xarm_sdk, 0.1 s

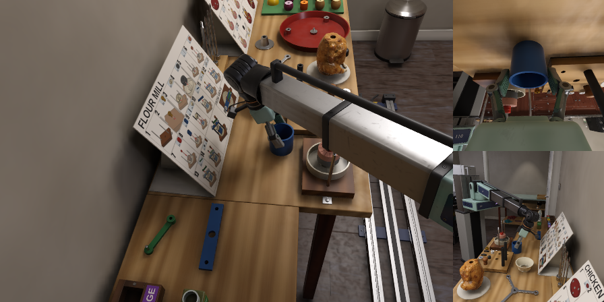R 746 -219 59, -35 -21 -91, 51 -86 0, 69. Camera 377 333 779, 48 -44 -76, -76 -64 -11
arm.set_servo_cartesian([746.4, -218.9, 58.8, -179.9, 24.1, 30.6])
arm.set_gripper_position(614)

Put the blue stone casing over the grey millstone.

arm.set_servo_cartesian([745.5, -218.3, 71.8, -179.9, 24.1, 31.1])
arm.set_gripper_position(541)
